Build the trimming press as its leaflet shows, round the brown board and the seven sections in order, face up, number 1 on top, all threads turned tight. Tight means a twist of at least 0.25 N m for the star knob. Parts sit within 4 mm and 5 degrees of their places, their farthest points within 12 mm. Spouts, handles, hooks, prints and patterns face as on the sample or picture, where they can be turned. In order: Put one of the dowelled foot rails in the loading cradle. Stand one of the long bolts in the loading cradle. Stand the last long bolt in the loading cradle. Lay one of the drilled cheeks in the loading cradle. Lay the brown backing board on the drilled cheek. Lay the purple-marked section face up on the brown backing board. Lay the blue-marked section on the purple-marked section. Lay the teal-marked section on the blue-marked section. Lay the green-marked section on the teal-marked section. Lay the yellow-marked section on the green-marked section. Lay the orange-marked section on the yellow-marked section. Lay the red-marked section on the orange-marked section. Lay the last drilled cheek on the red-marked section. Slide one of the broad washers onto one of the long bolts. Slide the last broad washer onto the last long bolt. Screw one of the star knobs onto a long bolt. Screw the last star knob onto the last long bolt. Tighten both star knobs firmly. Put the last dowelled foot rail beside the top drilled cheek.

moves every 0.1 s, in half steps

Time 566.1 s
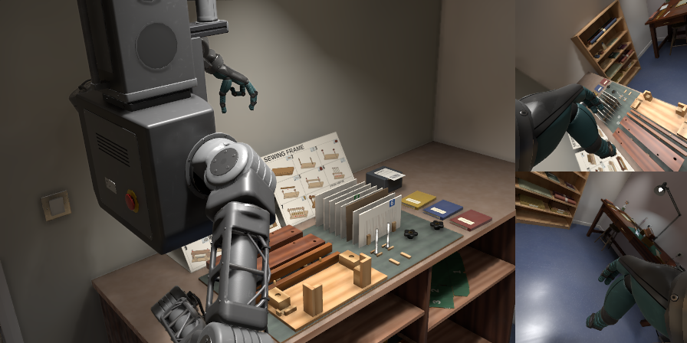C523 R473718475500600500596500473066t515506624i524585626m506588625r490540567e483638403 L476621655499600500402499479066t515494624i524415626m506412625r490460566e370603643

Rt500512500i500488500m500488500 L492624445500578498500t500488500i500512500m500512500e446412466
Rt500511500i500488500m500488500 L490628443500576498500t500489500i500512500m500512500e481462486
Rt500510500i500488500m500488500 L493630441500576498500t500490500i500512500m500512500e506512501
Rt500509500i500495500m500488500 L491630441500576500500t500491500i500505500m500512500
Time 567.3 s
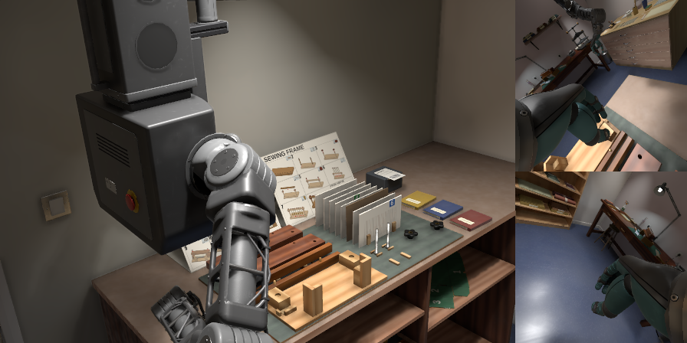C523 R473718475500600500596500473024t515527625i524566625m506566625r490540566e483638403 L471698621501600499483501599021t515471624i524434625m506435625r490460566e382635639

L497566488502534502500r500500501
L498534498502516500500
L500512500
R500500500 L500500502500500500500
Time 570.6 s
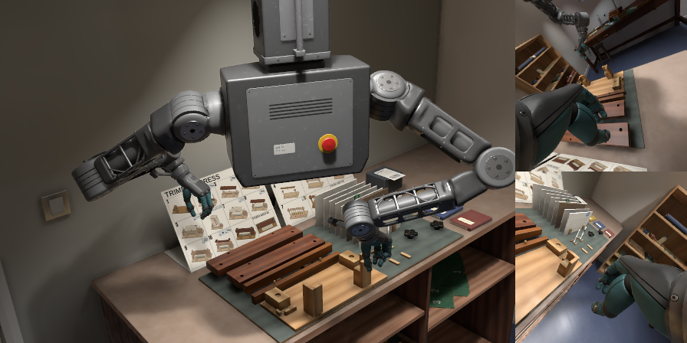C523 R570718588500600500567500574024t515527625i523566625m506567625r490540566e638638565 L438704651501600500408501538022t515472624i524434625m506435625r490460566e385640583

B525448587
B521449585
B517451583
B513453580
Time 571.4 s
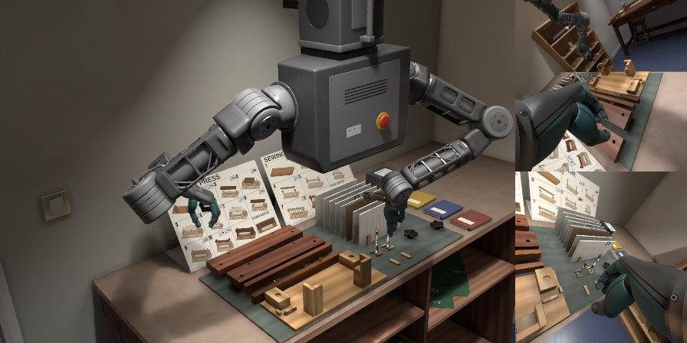C523 R592718635500600500528500596024t515527625i523566625m506567625r490540566e663638644 L446704633501600500400501494022t515472624i524434625m506435625r490460566e428640549

B500469559
B499473554
B498477548
B497480543
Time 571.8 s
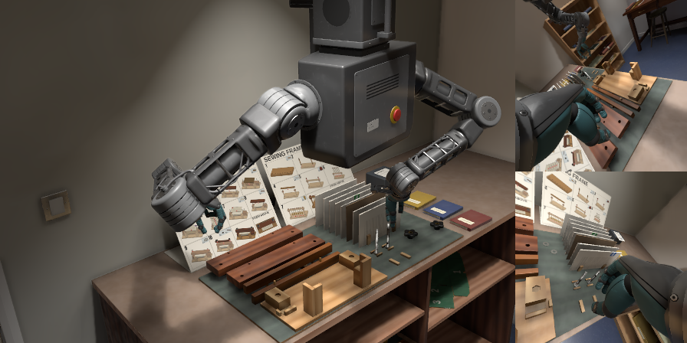C523 R595718648500600500512500599024t515527625i523566625m506567625r490540566e664638669 L451704624501600501402501478022t515472624i524434625m506435625r490460566e447640538

B497483537
B498486531
B498490525
B498493519
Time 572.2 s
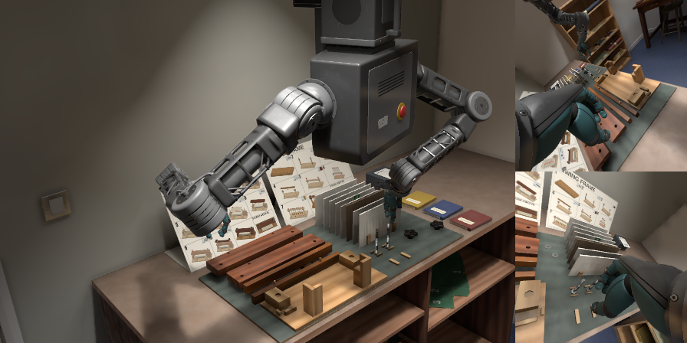C523 R596718655500600500503500600024t515527625i523566625m506567625r490540566e663638682 L455704617501600501405501470022t515472624i524434625m506435625r490460566e458640531

B498495512
B499497505
hold
hold
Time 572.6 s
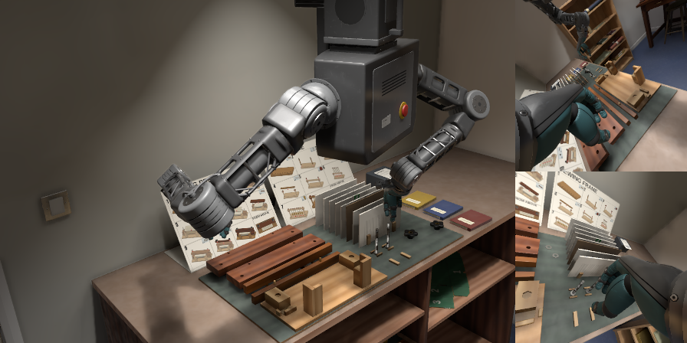C523 R596718657500600500501500600024t515527625i523566625m506567625r490540566e662638685 L456704616501600500405501467022t515472624i524434625m506435625r490460566e461640530

hold
hold
hold
R495496506500488500500 L514508504500514502500
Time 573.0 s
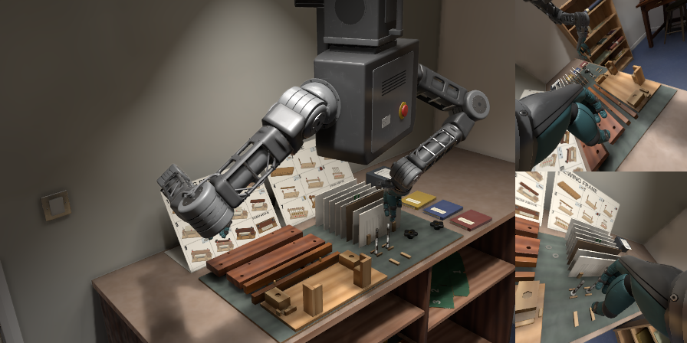C523 R596718657500600500501500600024t515527625i523566625m506567625r490540566e662638685 L456704616501600500405501467022t515472624i524434625m506435625r490460566e461641530

R490496515500476500500 L531520510499528506500
R482512534500460500500 L560548521497542508500
R475532545500450500500 L582572525497550510500
R472552553502444500500 L599586533499554510500
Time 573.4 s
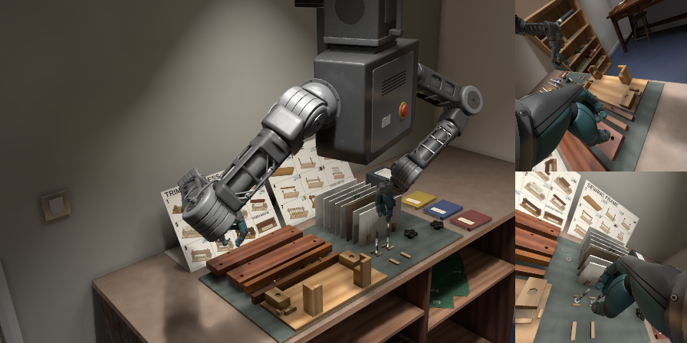C523 R592722664500600500471500596024t515527625i523566625m506567625r490540566e660636695 L469715620495600500400495498022t515472624i524434625m506435625r490460566e462647537

R472560549500446500500 L605586534501554510500
R480554536500458500500 L609584533503554510500
R488538521500474500500 L613580533503554510500
R497520506500486500500 L617574533503556510500
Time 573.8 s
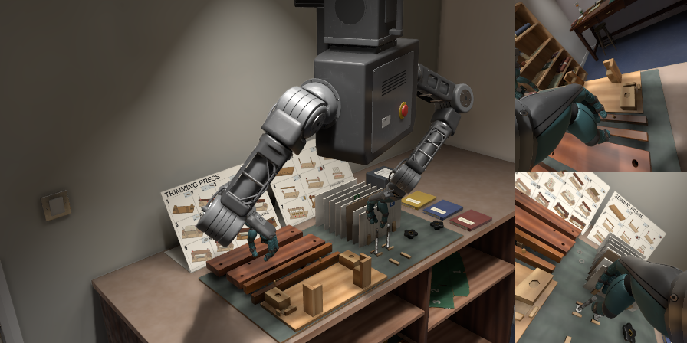C523 R588732670500600500447500585024t515527625i523566625m506567625r490540566e656636704 L491732627488599505407487535022t515472624i524434625m506435625r490460566e467659550

R500508502 L619566536505558511500
L615558535507560511500
L607550530507560511500
L578538523507550507500
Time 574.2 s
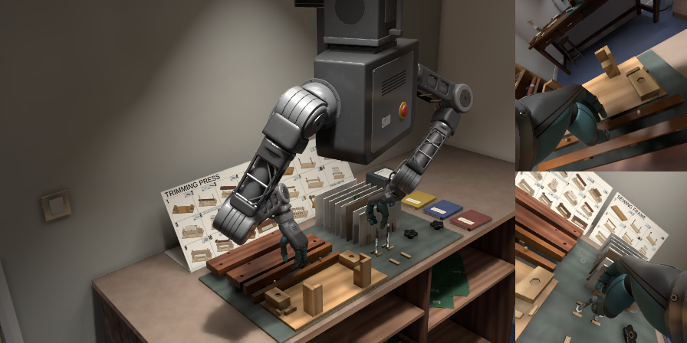C523 R588732670500600501446500584024t515527625i523566625m506567625r490540566e656636704 L514743634485598515431479569022t515472624i524434625m506435625r490460566e475667566

L547526513506538505500
L518514504504520502500
L508506503502508500500
L502502500500502500500
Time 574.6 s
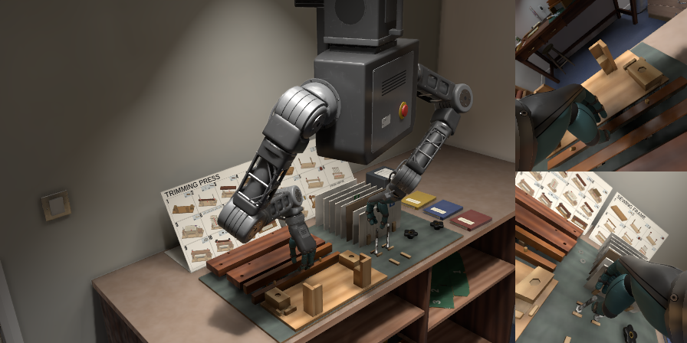C523 R588732670500600500446500584024t515527625i523566625m506567625r490540566e656636704 L518746635486597519441476577022t515472624i524434625m506435625r490460566e478669571

L500500500
hold
hold
L500518500
L500536500
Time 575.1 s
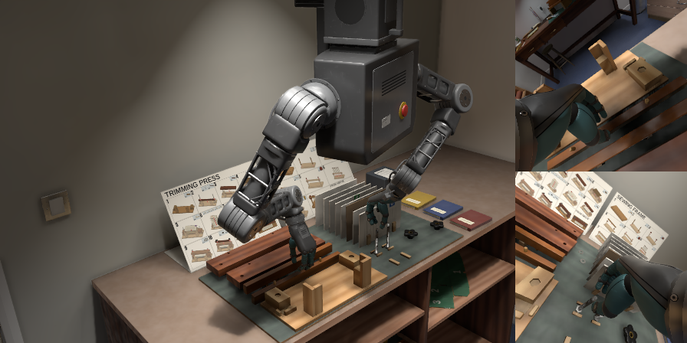C523 R588732670500600500446500584024t515527625i523566625m506567625r490540566e656636704 L518747635486597519441476577022t515472624i524434625m506435625r490460566e478669571

L502538498
L500530500502498500500
L498526500
L500524500
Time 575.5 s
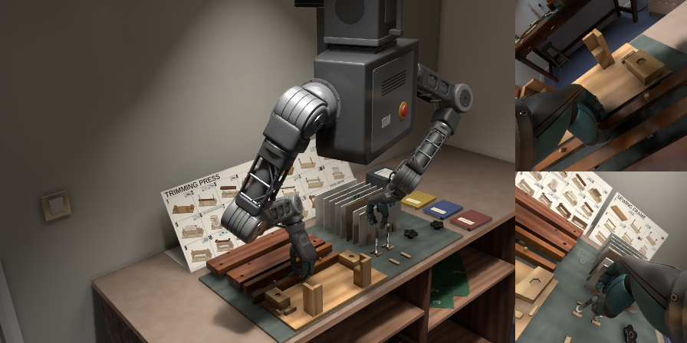C523 R588732670500600500446500584024t515527625i523566625m506567625r490540566e656636704 L518754635485597520441476577022t515472624i524434625m506435625r490460566e480670572

L502516500
L502506500
hold
Lm500499500
Lt501492500i497507500m498500500
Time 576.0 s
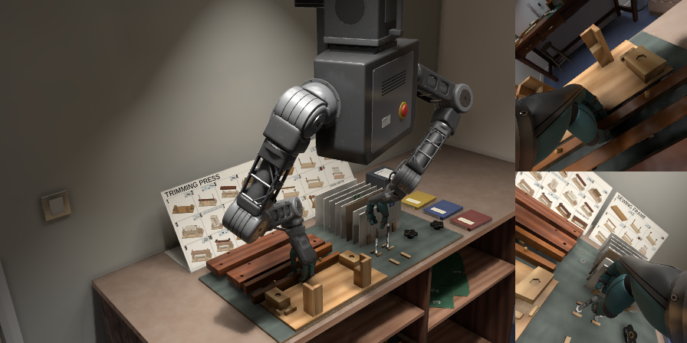C523 R588732670500600500446500584024t515527625i523566625m506567625r490540566e656636704 L518756636485597520440476577022t515472624i524434625m506435625r490460566e481671572

Lt502485499i497509500m498510500
Lt502483498i498510499m498512498
Lt502476495i499513497m499513497
Lt503470491i499514496m501516493
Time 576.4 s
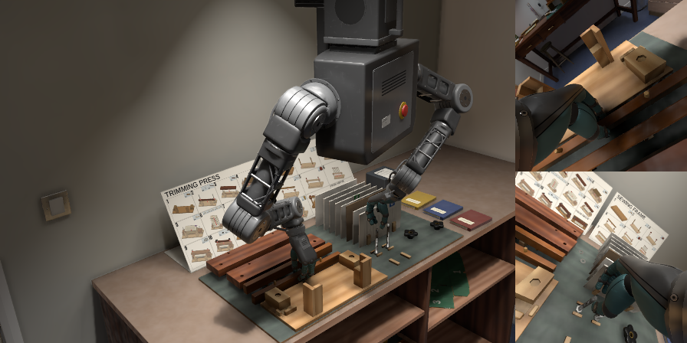C523 R588732670500600500446500584024t515527625i523566625m506567625r490540566e656636704 L518756635486597519441476577014t515468627i521439626m503439627r490460566e481671572

Lt504464487m502517492
Lt503463485m502517491
L500502500500500500500
Lt502463484m500517491
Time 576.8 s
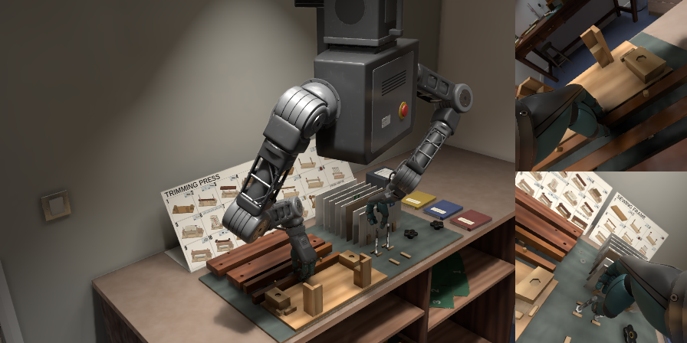C523 R588732670500600500446500584024t515527625i523566625m506567625r490540566e656636704 L518756635486597519441476577013t515466626i521438627m504438627r490460566e481671572

hold
hold
R500500500 L500482502
L500460504
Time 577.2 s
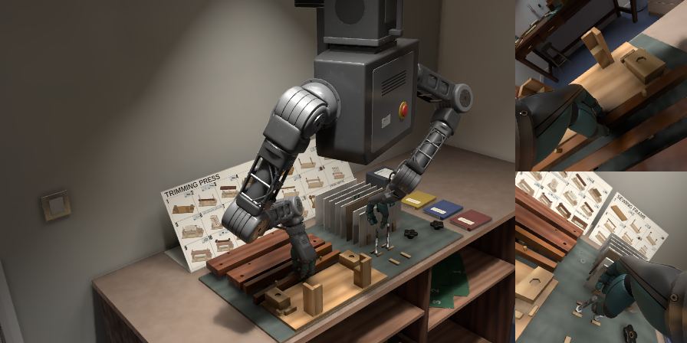C523 R588732670500600500446500584024t515527625i523566625m506567625r490540566e656636704 L518755635486597519441476577012t515465626i521437627m502438626r490460566e481670572

L497434510
L501422512
L512428501
L530444483
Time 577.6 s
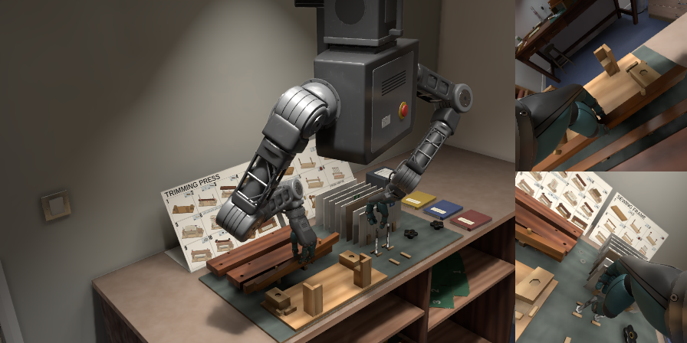C523 R588732670500600500446500584024t515527625i523566625m506567625r490540566e656636704 L519740636486597520441476577012t515465626i521437627m502438626r490460566e477668571

L556466452498500502500
L575482428
L582504415
L574520420
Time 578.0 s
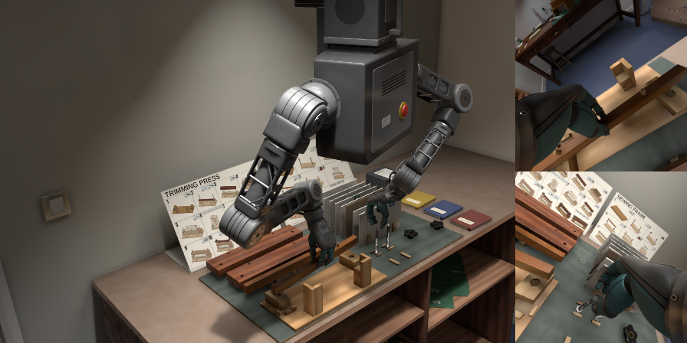C523 R588732670500600500446500584024t515527625i523566625m506567625r490540566e656636704 L533737622485597519441476577012t515465626i521437627m502438626r490460566e480670564

L551530443
L530532467
L510524487
hold
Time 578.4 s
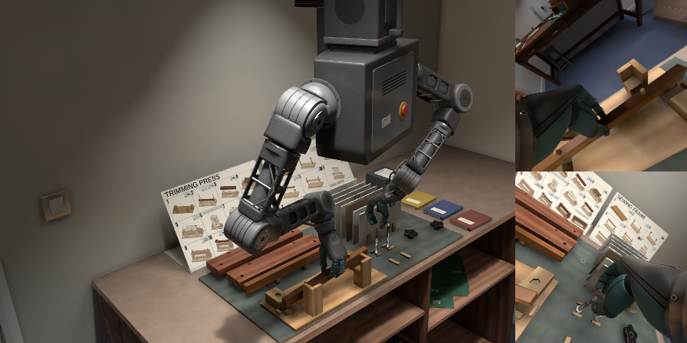C523 R588732670500600500446500584024t515527625i523566625m506567625r490540566e656636704 L539743616485597519441476577012t515465626i521437627m502438626r490460566e483671560

L500502500
hold
hold
hold
L498508504493506505500
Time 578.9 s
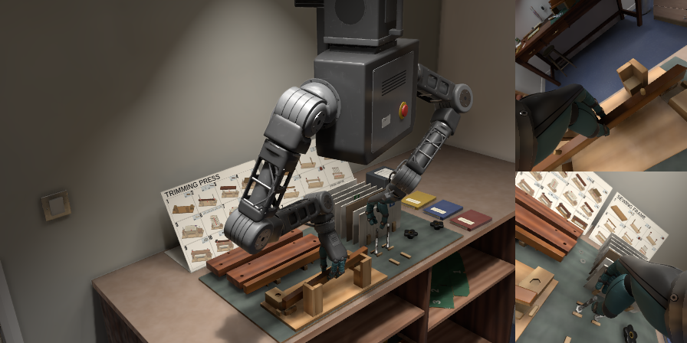C523 R588732670500600500446500584024t515527625i523566625m506567625r490540566e656636704 L539743616485597519441476577012t515465626i521437627m502438626r490460566e483671560

L497516506489512511500
L495520509491512507500
L493518505
L492518503
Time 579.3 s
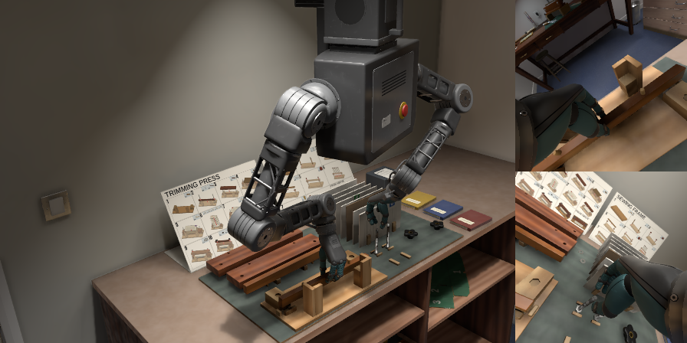C523 R588732670500600500446500584024t515527625i523566625m506567625r490540566e656636704 L538747617482597515447478582012t515465626i521437627m502438626r490460566e485672565

L498516504498500500500
L504510504498500498500
L503506506498500498500
L502506504496498496500
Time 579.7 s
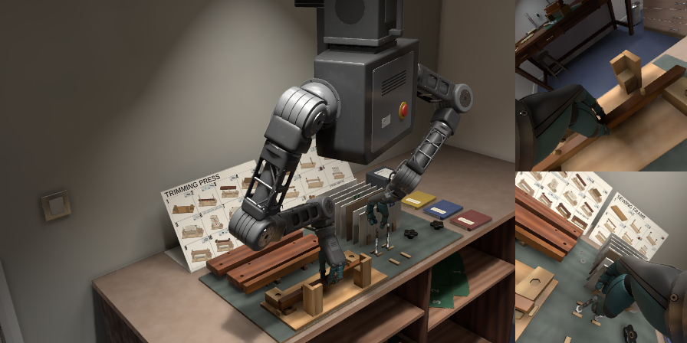C523 R588732670500600500446500584024t515527625i523566625m506567625r490540566e656636704 L538749617483598514447479582012t515465626i521437627m502438626r490460566e486673566

L498508504495498491500
L496510502495500491500
L496512500497500494500
L498510500
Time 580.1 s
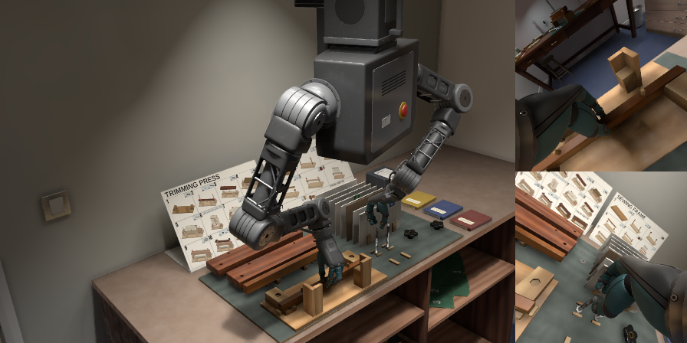C523 R588732670500600500446500584024t515527625i523566625m506567625r490540566e656636704 L538751618488599510446485583012t515465626i521437627m502438626r490460566e486673567

L498508500
hold
hold
hold
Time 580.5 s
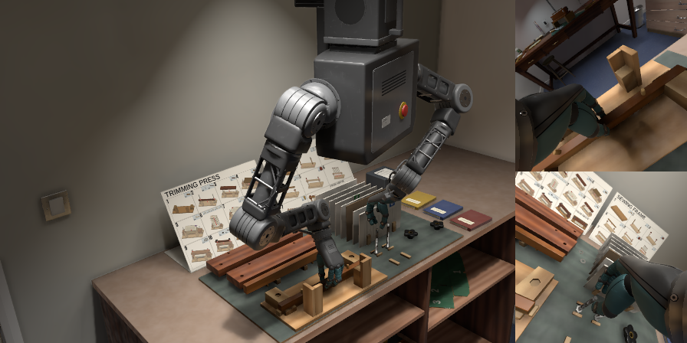C523 R588732670500600500446500584024t515527625i523566625m506567625r490540566e656636704 L538752618488599510445485582012t515465626i521437627m502438626r490460566e486673567

L500502500t498495498i500508498m501509496
L500502500498500500500t501500500i500501500m500501500
L500502500t500501500i500498500m500498500
L500502502500500500500t500502500i499495500m499495500
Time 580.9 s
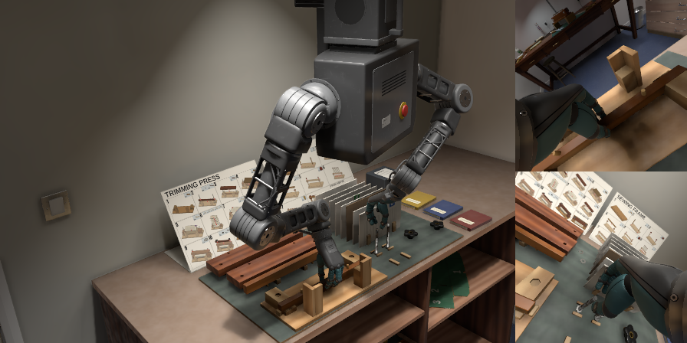C523 R588732670500600500446500584024t515527625i523566625m506567625r490540566e656636704 L538752618488599509446486583016t516468627i521436627m502437626r490460566e486673567

Lt500510499i499491499m500489500
L500500500t500510498i501493498m502490499
Lt500505498i502499499m503497499
Lt500500498i503503499m503504499
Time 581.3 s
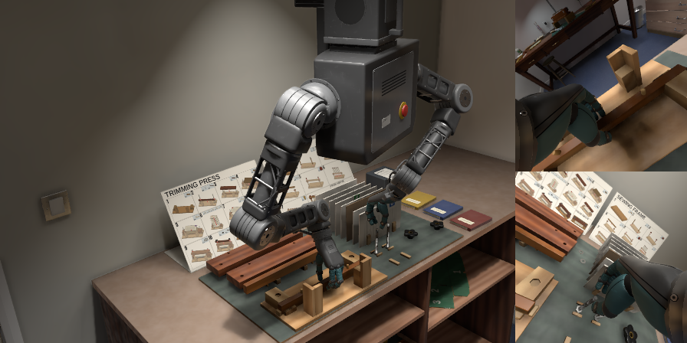C523 R588732670500600500446500584024t515527625i523566625m506567625r490540566e656636704 L538752618488599509446486583033t515476625i521429626m503427626r490460566e486673567

Lt500498500m503505500
Li501502500
hold
Li500501500
hold
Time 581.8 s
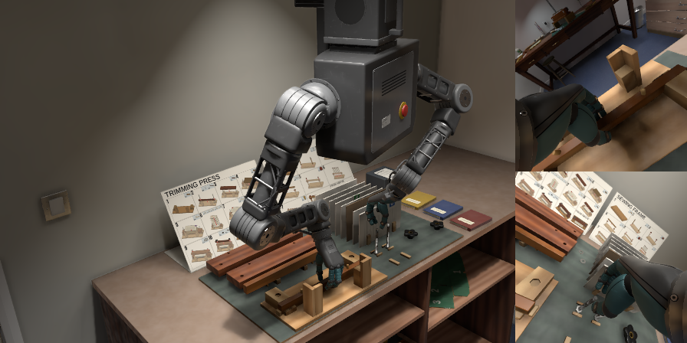C523 R588732670500600500446500584024t515527625i523566625m506567625r490540566e656636704 L538752618488599509445486583027t516474625i524433626m506432626r490460566e486673567

R500512500
R500534500
R500550500500500498500
R500554500
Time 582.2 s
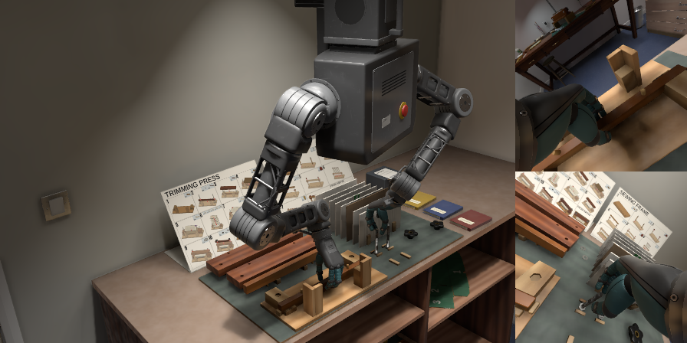C523 R588739670501600501446500584024t515527625i523566625m506567625r490540566e656639702 L538752618488599509445486583027t515475625i524433625m506432626r490460566e486673567

R500550502
R500546500e489524491
R500534500e491518495
R498518500
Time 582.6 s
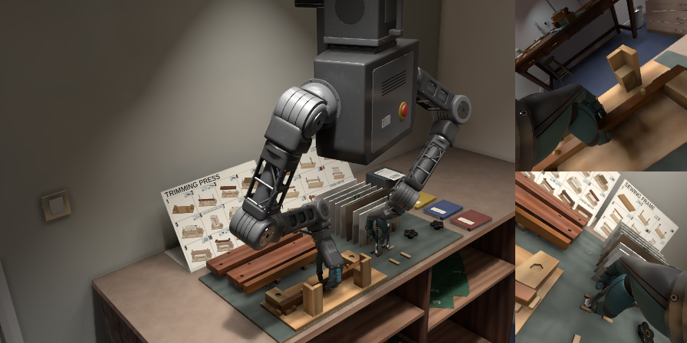C523 R588747670501600501446500584024t515527625i523566625m506567625r490540566e654644699 L538752618488599509445486583027t515475625i524433625m506432626r490460566e486673567

hold
hold
hold
Rt500506500i500496500m500496500
hold
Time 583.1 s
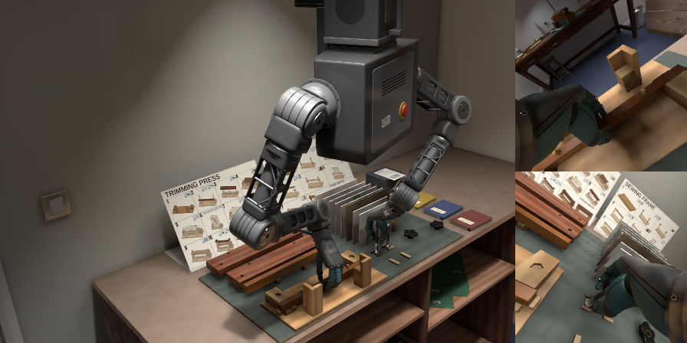C523 R588748670501600500446500584020t515530625i523564625m506565625r490540566e654644699 L538752618488599509445486583027t515475625i524433625m506432626r490460566e486673567

Rt500506500i500496500m500495500
Rt500505500i500496500m500495500
Rt500505500i500496500m500495500
Rt500505500i500496500m500495500
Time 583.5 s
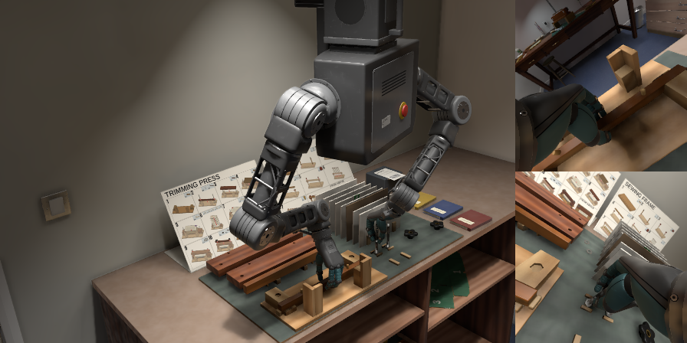C523 R588748670501600500446500584007t515536625i524559625m506558625r490540566e654644699 L538752618488599509445486583027t515475625i524433625m506432626r490460566e486673567

Rt500505500i500495500m500495500
Rt500505500i500495500m500495500
Rt500501500i500495500m501500500
Rt500504499i500499500m500499499
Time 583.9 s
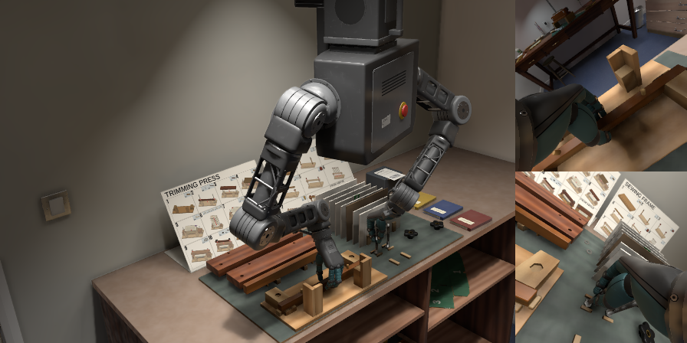C523 R588747670501600501446500584002t515538625i524555626m507556626r490540566e654644699 L538752618488599509445486583027t515475625i524433625m506432626r490460566e486673567

Rt500509497i499498499m500496498r500500499
Ri499499499r500500497
R500488500500498500500t500506498 L500488500
R498466498500496500500r500500497 L500466500
